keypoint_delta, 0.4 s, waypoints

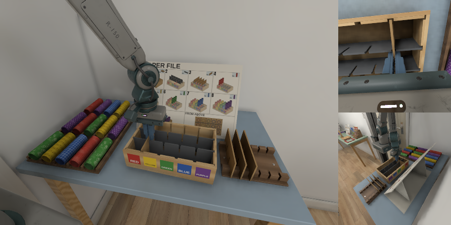R -70 357 403, 0 100 0, -97 0 25, 3. Camera 427, 0 54 84, 100 1 0

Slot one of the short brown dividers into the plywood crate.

R500509500496500501505500499
